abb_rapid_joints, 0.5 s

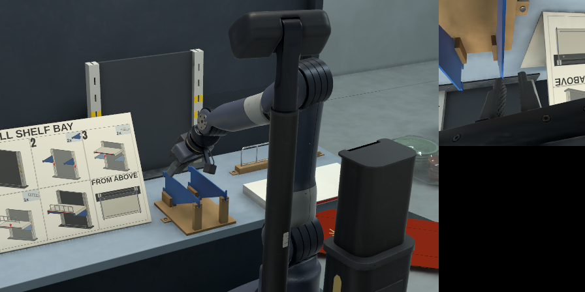R joints -4 4 111 12 27 -17, 480 50 133, 60 13 -79, -22 98 0, 20. Torso joints 321. Camera -985 972 923, 75 -54 -38, -58 -81 2
MoveAbsJ [-3.9,4.3,111.3,11.7,27.3,-17.4], vmax, fine, tool0;
g_MoveTo 20.2;
Set_torso [321.5];

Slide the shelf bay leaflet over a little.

MoveAbsJ [1.4,13.7,102.6,37.1,36.7,-60.5], vmax, fine, tool0;
g_MoveTo 15.5;
